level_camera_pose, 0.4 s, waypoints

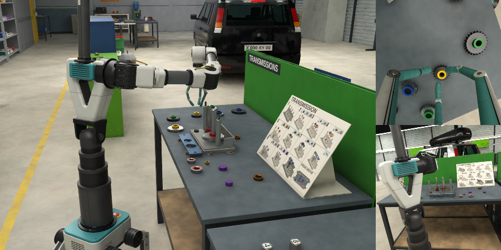R 54 578 2116, -1 100 -1, -68 0 74, 40, tips 0 -26 199, 22 13 199, -23 13 200. Base. Camera 665, 0 32 95, 100 0 0
R513645779499600499432500574040t500500500i500500500m500500500 B500500500

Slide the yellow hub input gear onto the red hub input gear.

R512653786500600500433500574041m499500500
